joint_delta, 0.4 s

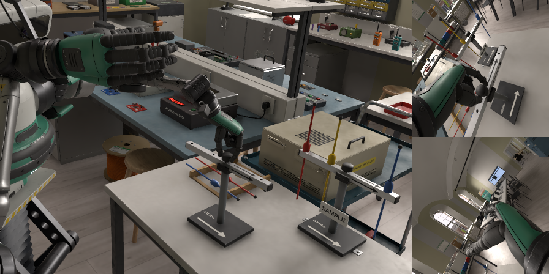R joints 62 40 -7 137 25 -85 123, 440 -199 682, 76 63 15, 62 -77 10, 96, tips 15 -12 123, 21 106 124, 4 106 125, -13 107 122, -28 104 102. L joints 71 62 -62 109 53 -81 57, 530 275 255, -1 0 -100, -97 -24 1, 6, tips -1 -31 124, 31 -59 125, 7 -44 69, -10 -42 62, -21 -40 56. Torso joints 331. Base. Camera 631 -828 822, -14 90 -42, 98 18 7

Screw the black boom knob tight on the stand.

R500500501500501500500500 L500500500500500501499512t508508500i494490500m500500500r500500500l500500500 B500500500
